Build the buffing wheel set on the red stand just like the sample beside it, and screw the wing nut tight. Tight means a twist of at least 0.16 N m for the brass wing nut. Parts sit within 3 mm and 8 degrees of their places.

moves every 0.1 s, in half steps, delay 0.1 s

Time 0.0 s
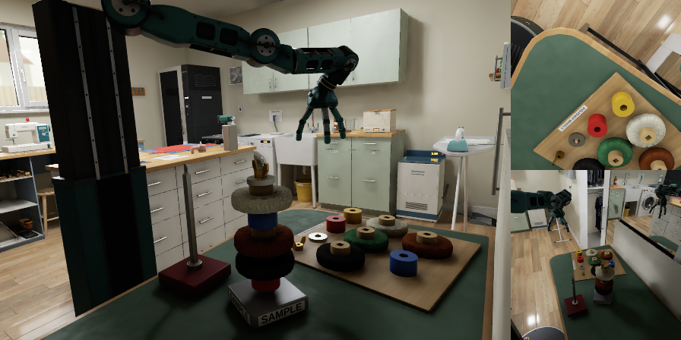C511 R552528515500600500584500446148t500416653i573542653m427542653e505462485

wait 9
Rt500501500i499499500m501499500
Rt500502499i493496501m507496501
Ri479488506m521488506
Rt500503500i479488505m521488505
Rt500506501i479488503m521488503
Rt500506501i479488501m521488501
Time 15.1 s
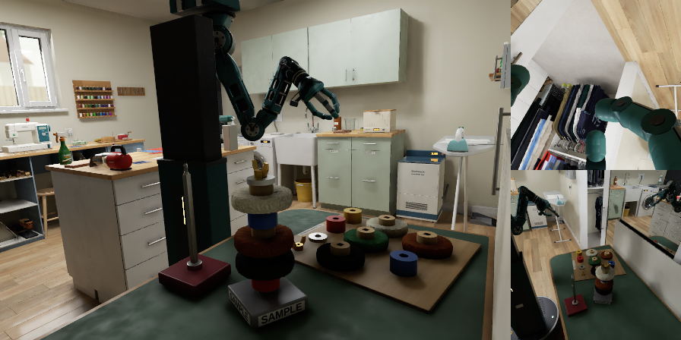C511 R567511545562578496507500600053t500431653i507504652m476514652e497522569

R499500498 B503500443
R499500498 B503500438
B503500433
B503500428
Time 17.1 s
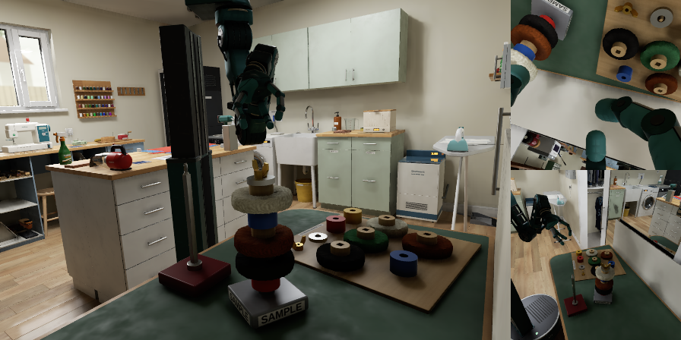C511 R505511457525578443592500540053t500431653i507504652m476514652e495522531

R501500502 B503500443
B503500450
B502500456
B502500463
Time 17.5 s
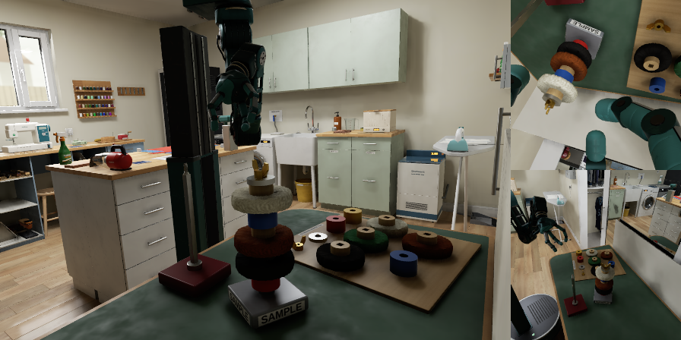C511 R488511451515578439597500524053t500431653i507504652m476514652e490522525

B501500471
R500500500 B501500479
B501500486
R503500501
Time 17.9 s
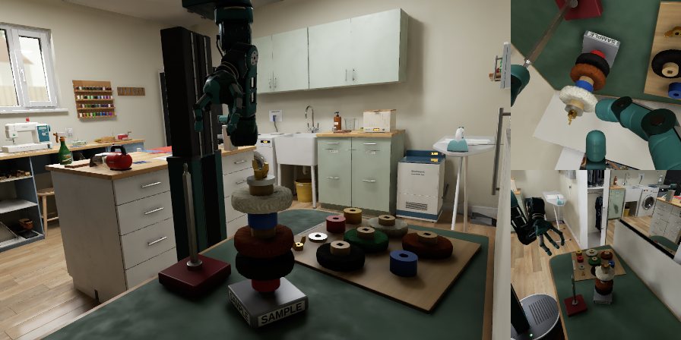C511 R481511450511578439599500517053t500431653i507504652m476514652e488522524

hold
hold
hold
hold
R510510503500498500500
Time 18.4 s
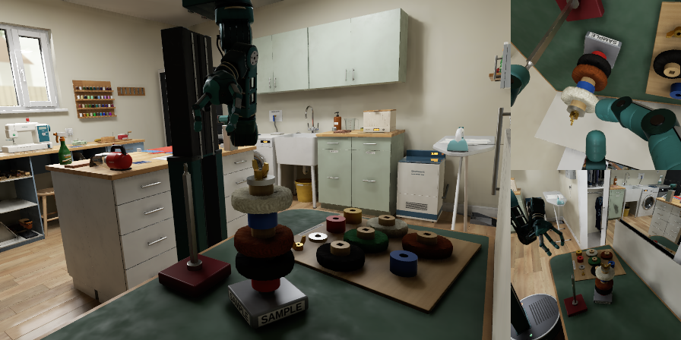C511 R482511450510578439599500517053t500431653i507504652m476514652e488522524

R524522508
R547538516502494499500
R564550520502490499500
R576560524502488499500
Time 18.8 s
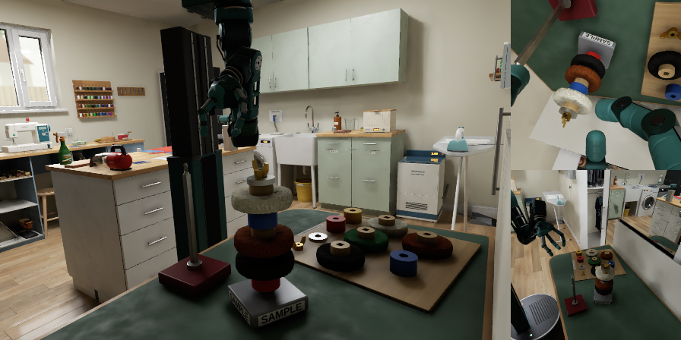C511 R486515451512578439598500519053t500431653i507504652m476514652e489523529

R578562525502486499500
R581560527502486499500
R583560526502486499500
R585560525502484499500
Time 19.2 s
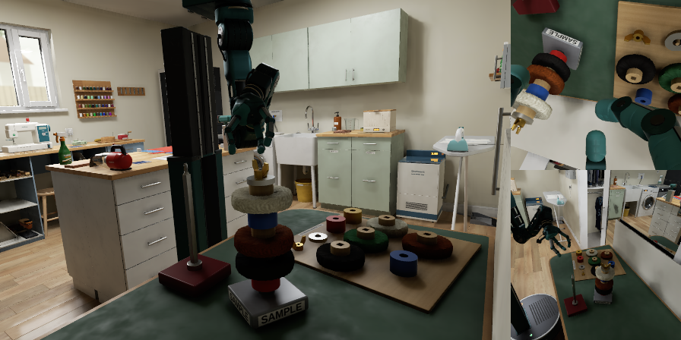C511 R505529457518579442596500529053t500431653i507504652m476514652e489526543

R585560525504484500500
R585560527504484500500
R583558526504484500500
R583560526504482500500
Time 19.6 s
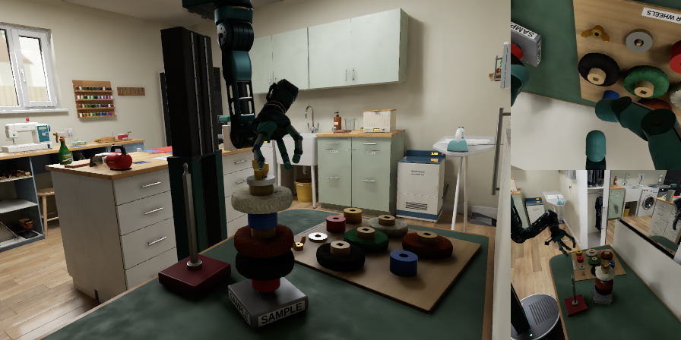C511 R520540462523581445593500538053t500431653i507504652m476514652e488526546

R584560528504482500500
R584560528503482501500
R583560526503484501500
R580562525504482500500
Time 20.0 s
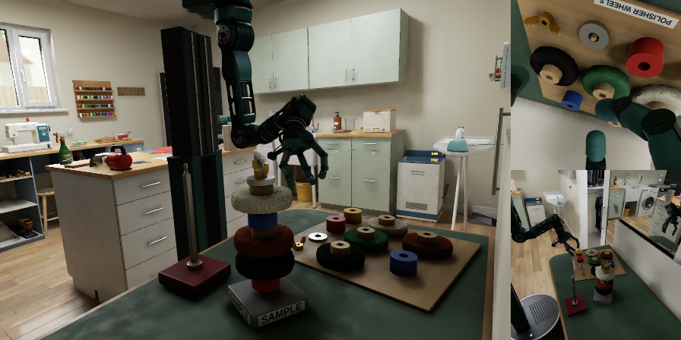C511 R540554468528582451587500550053t500431653i507504652m476514652e491526546

R576566524505482502500
R562568521503484503500
R547566516503488503500
R525550510
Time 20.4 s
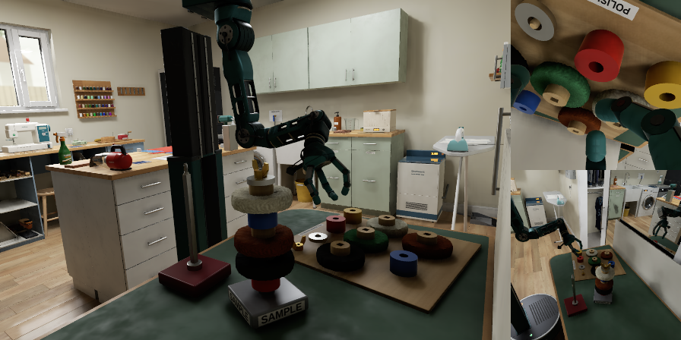C511 R553566473532584456581500558053t500431653i507504652m476514652e494525544

R510532505
R501514502502498499500
R500504500
hold
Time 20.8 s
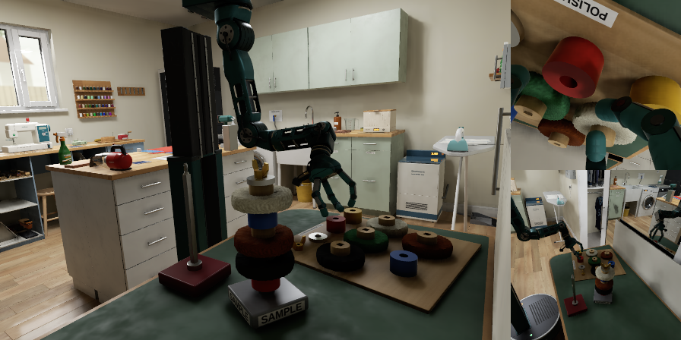C511 R557574474532585458579500561053t500431653i507504652m476514652e496525544

R500500500
hold
R501504497
R504510494
R505522492
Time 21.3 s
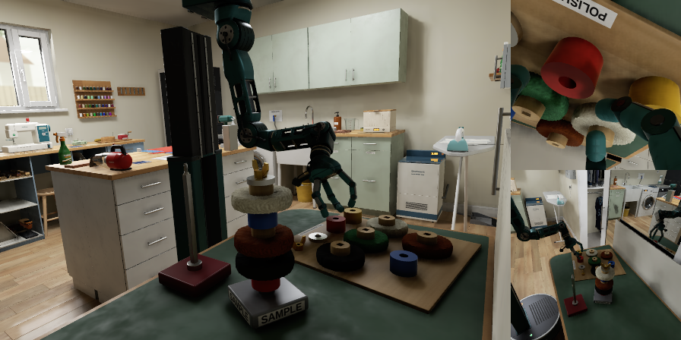C511 R557575474533585458579499561053t500431653i507504652m476514652e496525543

R505530492498500501500
R502532493
R498528494
R497520497
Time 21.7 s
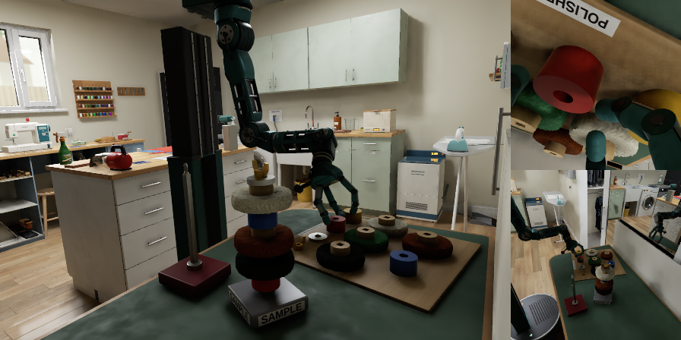C511 R558580472532585458579500561053t500431653i507504652m476514652e497525543

R497512499
R499504498
hold
hold
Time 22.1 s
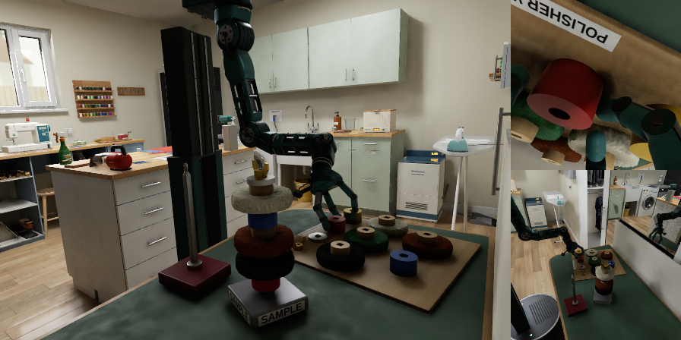C511 R557583472532585458579500561053t500431653i507504652m476514652e497525542

hold
Rt500515501i496498497
hold
Rt500515501i496498497
Rt500515499i495497496
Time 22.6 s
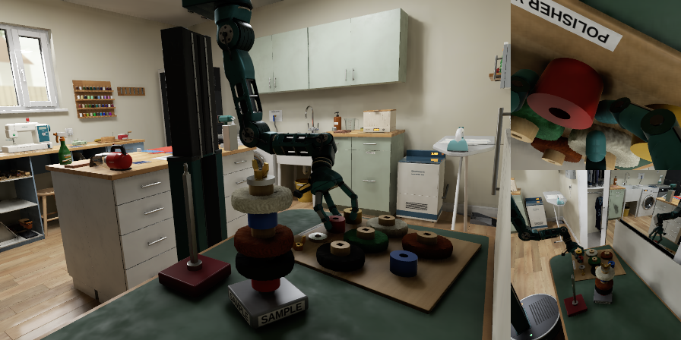C511 R557583472532585458579500561046t500440654i506503651m476514652e497525542

Rt500515499i493496495
hold
hold
hold
